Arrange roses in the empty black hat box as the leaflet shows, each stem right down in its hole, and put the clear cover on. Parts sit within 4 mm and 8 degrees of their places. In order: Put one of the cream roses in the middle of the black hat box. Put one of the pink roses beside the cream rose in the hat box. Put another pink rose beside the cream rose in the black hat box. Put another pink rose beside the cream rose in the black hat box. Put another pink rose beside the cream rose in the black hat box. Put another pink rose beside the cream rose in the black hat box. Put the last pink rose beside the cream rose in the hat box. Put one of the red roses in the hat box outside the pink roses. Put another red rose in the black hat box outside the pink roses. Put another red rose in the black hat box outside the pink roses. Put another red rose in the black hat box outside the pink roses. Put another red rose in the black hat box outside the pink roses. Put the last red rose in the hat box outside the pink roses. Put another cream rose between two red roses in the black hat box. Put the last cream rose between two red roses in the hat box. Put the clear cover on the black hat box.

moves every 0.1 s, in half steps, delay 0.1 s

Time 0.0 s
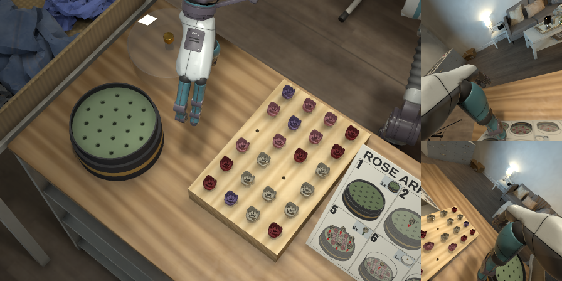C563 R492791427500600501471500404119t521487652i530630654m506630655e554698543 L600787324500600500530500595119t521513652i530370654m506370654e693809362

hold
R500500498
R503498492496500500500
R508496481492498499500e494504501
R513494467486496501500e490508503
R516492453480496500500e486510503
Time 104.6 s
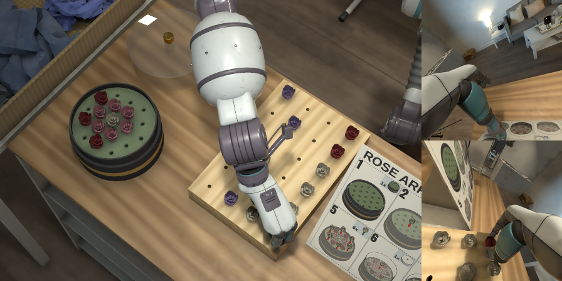C563 R530840370499600500544501410015t522532653i523580655m508554589e502763503 L600787324500600500530500595119t521513652i530370654m506370654e693809362

R500434500m500500496
R500408502m500500496
R491396511m500500496
R474398526
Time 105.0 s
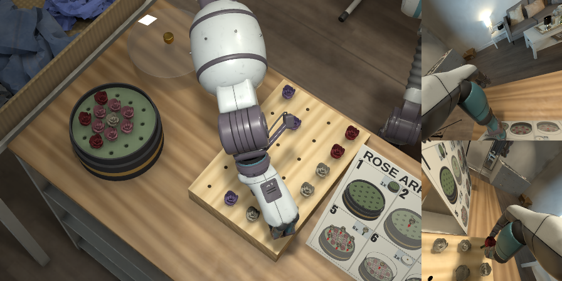C563 R529824371499600500544500410015t522532653i523580655m509554584e502759505 L600787324500600500530500595119t521513652i530370654m506370654e693809362

R452418546m500500496
R434444563
R421470576
R417486579m500502498
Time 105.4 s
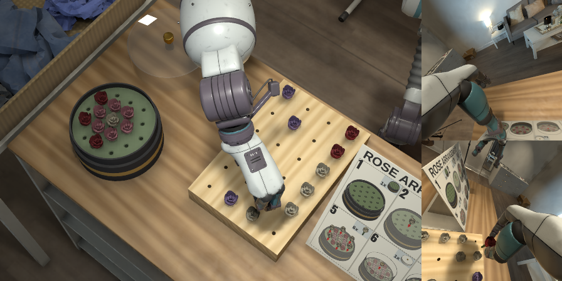C563 R518811382499600499544500410015t522532653i523580655m509554580e501764517 L600787324500600500530500595119t521513652i530370654m506370654e693809362

R415496581
R415500581
R417502579502504500500
R419504575502512500500
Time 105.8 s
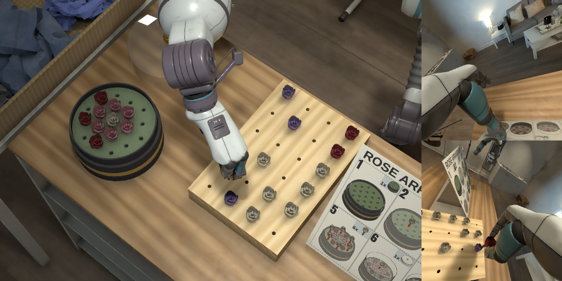C563 R501810398499600499543499410016t522532653i523580655m509556578e500778530 L600787324500600500530500595119t521513652i530370654m506370654e693809362

R426504572502524498500
R430504568502532500500
R432504564502538500500
R432504564502540500500
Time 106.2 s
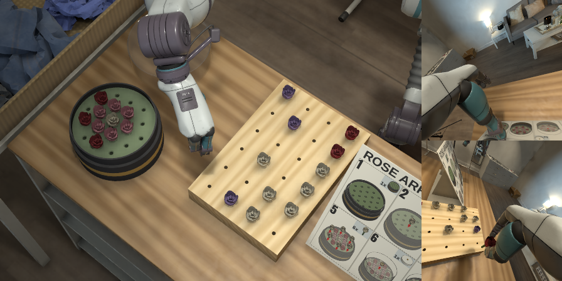C563 R487810411500600499525499403016t522532653i523580655m509556578e501795539 L600787324500600500530500595119t521513652i530370654m506370654e693809362

R430502564502540500500
R430502564502540500500
R430502564504540500500e512550523
R432502566504540500500e512544521
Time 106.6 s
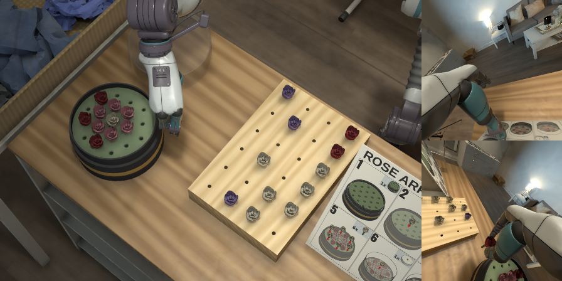C563 R473810424500600499497499400016t522532653i523580655m509556578e503809544 L600787324500600500530500595119t521513652i530370654m506370654e693809362

R432502566502540502500e512538521
R432502564502540502500e513540517
R430502564502540502500e511532515
R430502566502540500500
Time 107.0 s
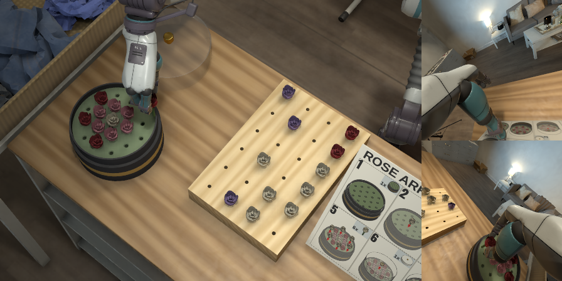C563 R459810437500600500470500404016t522532653i523580655m509556578e506817548 L600787324500600500530500595119t521513652i530370654m506370654e693809362

R434502563502538500500
R441502557502534502500
R456506542502526502500
R476514522502514502500
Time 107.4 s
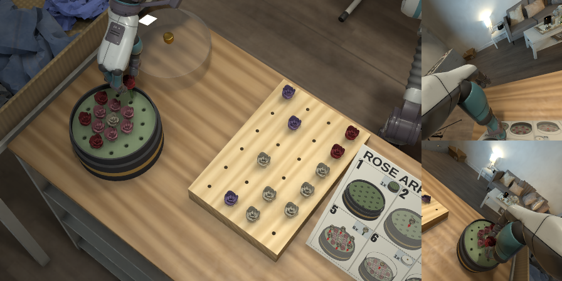C563 R448810448500600500449500414016t522532653i523580655m509556578e508821550 L600787324500600500530500595119t521513652i530370654m506370654e693809362

R492516505
hold
hold
hold
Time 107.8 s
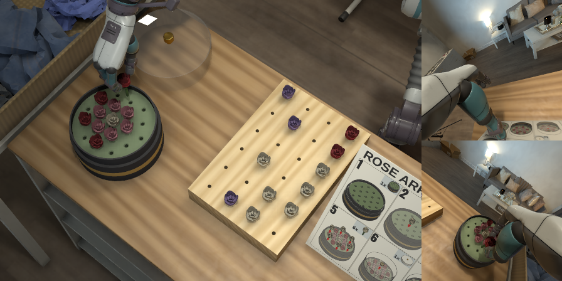C563 R447812449500600500448500415016t522532653i523580655m509556578e508822550 L600787324500600500530500595119t521513652i530370654m506370654e693809362

R502514504
R499528506
R499538506
R500540502
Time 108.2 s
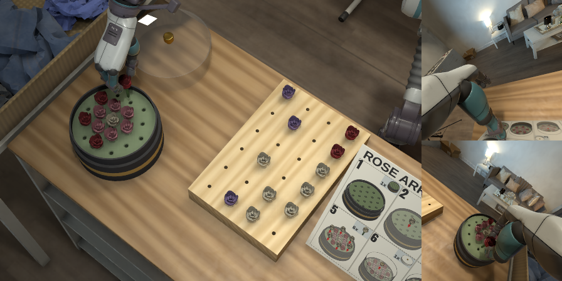C563 R447816450500600500448500415016t522532653i523580655m509556578e509825552 L600787324500600500530500595119t521513652i530370654m506370654e693809362

R500542500
R500544498
R500538498
R500532498
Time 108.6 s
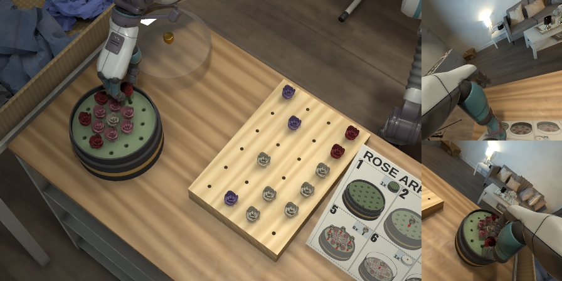C563 R447825450500600500448500415016t522532653i523580655m509556578e511830553 L600787324500600500530500595119t521513652i530370654m506370654e693809362

R500518500
hold
hold
Rt501509498i501492498
R500498500t500503499i500497499
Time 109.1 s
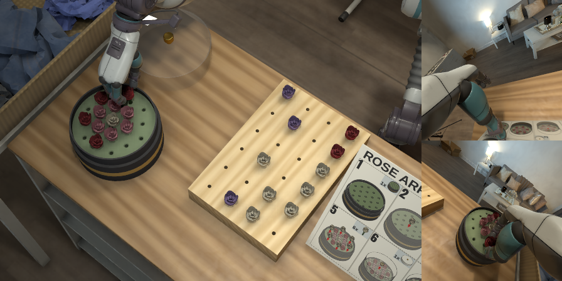C563 R447827450500600500448500415016t522532653i523580655m509556578e512831553 L600787324500600500530500595119t521513652i530370654m506370654e693809362

Rt500499500i500501500
hold
Rt500499500
Rt500499500i500501500
Rt500497500i500503500
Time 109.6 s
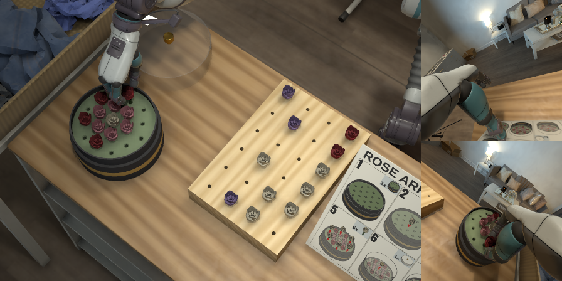C563 R447827450500600500448500415019t522530653i523582655m509556578e512831553 L600787324500600500530500595119t521513652i530370654m506370654e693809362

R502496500t500494500i499508500m500499504
R510480497t500493500i499509500m500498509
R527464492t500496500m500498509
R562466483t500499500m500500508
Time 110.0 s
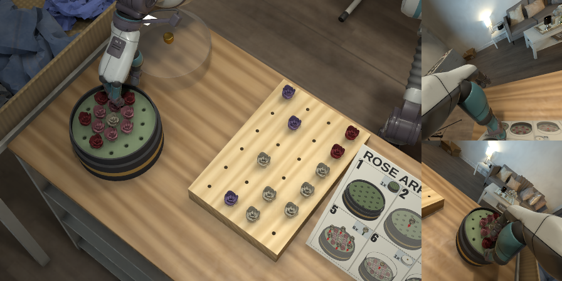C563 R448824449500600500448500415028t521524653i522591655m509554585e511830553 L600787324500600500530500595119t521513652i530370654m506370654e693809362

R595482474m500500506e505504508
R613496469
R619500468
R619504468
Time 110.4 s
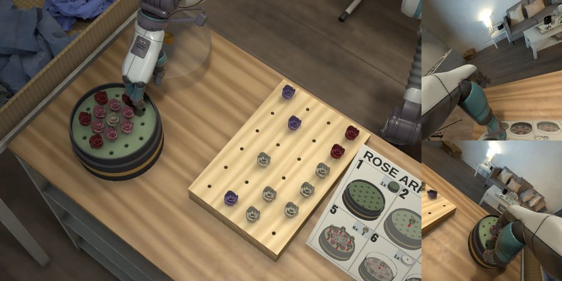C563 R466821444499600500447500415029t521524653i522592655m509554592e513832554 L600787324500600500530500595119t521513652i530370654m506370654e693809362

R619506466
R619508466
R619508466500498498500
R615510468500486498500
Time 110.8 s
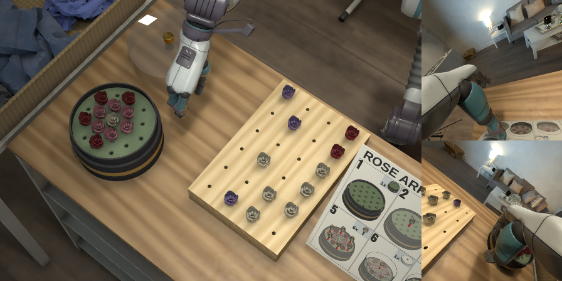C563 R490822438498600500447500415029t521524653i522592655m509554592e513832554 L600787324500600500530500595119t521513652i530370654m506370654e693809362

R609510469500474498500e494488497
R605512471500464496500e494488499
R603512473500460496500
R603514473500458498500
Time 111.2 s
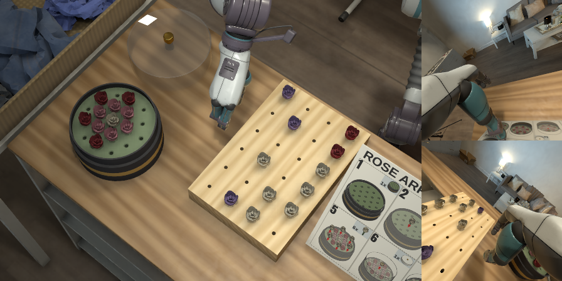C563 R512824432499600501463500407029t521524653i522592655m509554592e511830553 L600787324500600500530500595119t521513652i530370654m506370654e693809362

R603512471498458498500m500500501
R603512471498456498500
R603512471500456498500
R603512471500458498500
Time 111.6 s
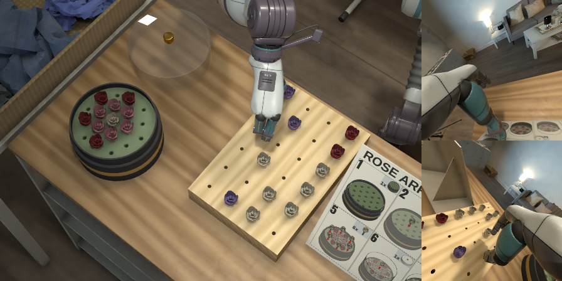C563 R532827427498600500492500400029t521524653i522592655m509554593e508824550 L600787324500600500530500595119t521513652i530370654m506370654e693809362

R603512471498458498500
R601512470498458498500
R601512472498458498500
R597510472500460498500
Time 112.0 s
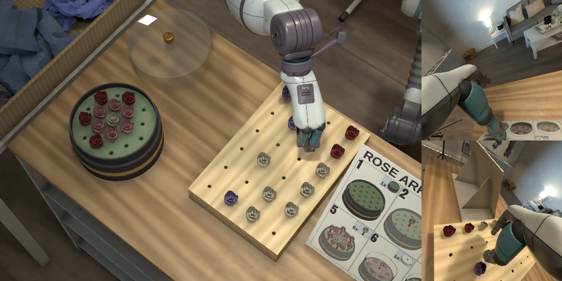C563 R553830421498600501520501402029t521524653i522592655m509554593e503810544 L600787324500600500530500595119t521513652i530370654m506370654e693809362

R586510475498464498500
R556510483498476498500
R523510494
R502508498
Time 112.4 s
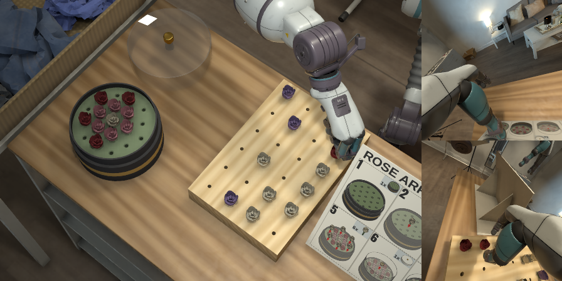C563 R567832417498600501540501408029t521524653i522592655m509554593e501796538 L600787324500600500530500595119t521513652i530370654m506370654e693809362

R498506500
hold
hold
hold
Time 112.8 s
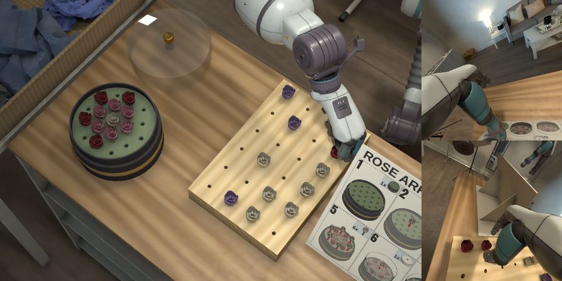C563 R567833417499600500540500408029t521524653i522592655m509554593e501797539 L600787324500600500530500595119t521513652i530370654m506370654e693809362

hold
hold
R496520502t500504500i500495500
R496536502t500505500i500494500
R496542502t500505500i500494500
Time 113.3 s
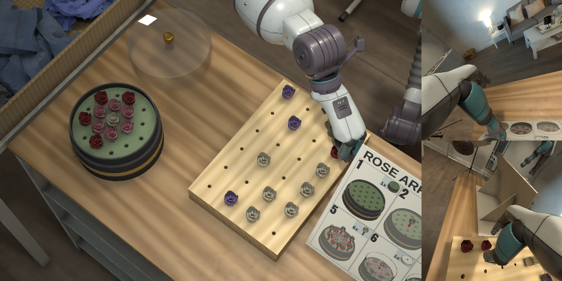C563 R567835418499600500540500408025t522526653i522590655m509554593e501799540 L600787324500600500530500595119t521513652i530370654m506370654e693809362

R498530502t500504500i501494500
R500516500t500504500i501494500
R500506500t500504500i501494500
R500502500t500505500i500497500
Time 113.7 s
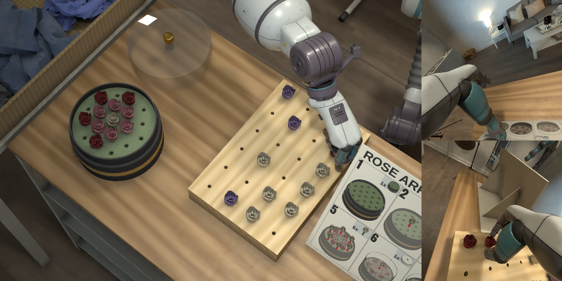C563 R567840418499600500540500408017t522531653i523583655m509554593e502801540 L600787324500600500530500595119t521513652i530370654m506370654e693809362

Rt500502499i500496499m500500499
Rt500506499i501492498m500500497
Rt501509498i502488497m500499496
Rt501510498m500500496
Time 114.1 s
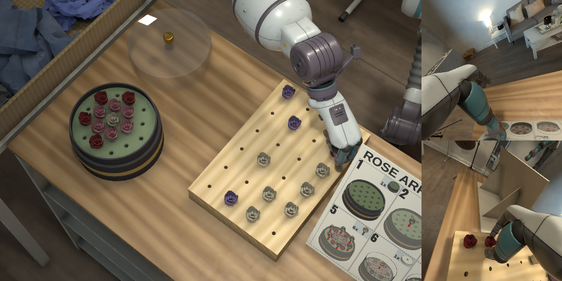C563 R566840418499600500540500408015t521532653i523581655m509554591e502801540 L600787324500600500530500595119t521513652i530370654m506370654e693809362

R500486500t501511498i502488497m500500496
R500462500m500500496
R500430500i501488497m500500496
R498402502m500500496
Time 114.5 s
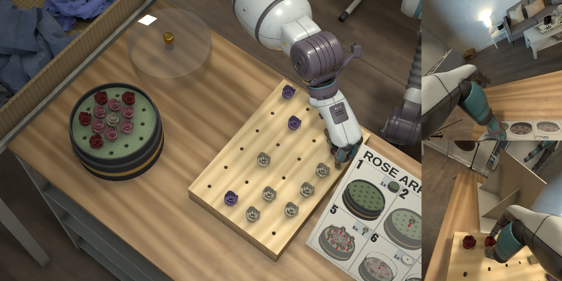C563 R566836418499600500540500408014t522532653i524581655m509554586e501799539 L600787324500600500530500595119t521513652i530370654m506370654e693809362

R482394504
R453402508m500500496
R421426511
R396450515e507544515
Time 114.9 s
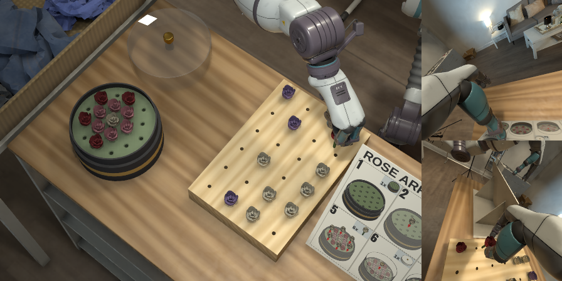C563 R561816419499600499540500408015t522532653i523581655m509554581e501798539 L600787324500600500530500595119t521513652i530370654m506370654e693809362

R382474518m500502498e508556519
R378490520e510552519
R378500520e509550511
R378502518e507538507
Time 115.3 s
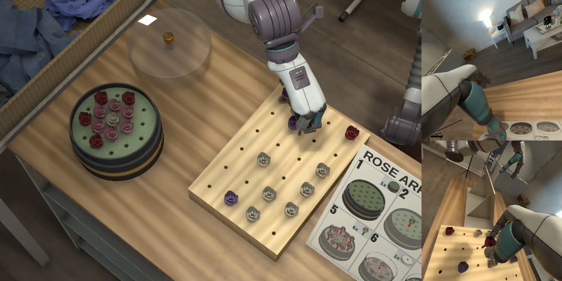C563 R538810422500600499540499408016t522532653i523581655m509556579e503809543 L600787324500600500530500595119t521513652i530370654m506370654e693809362

R378504518502504502500e507534509
R378504518502512502500
R378502520502518502500
R378504520502522502500
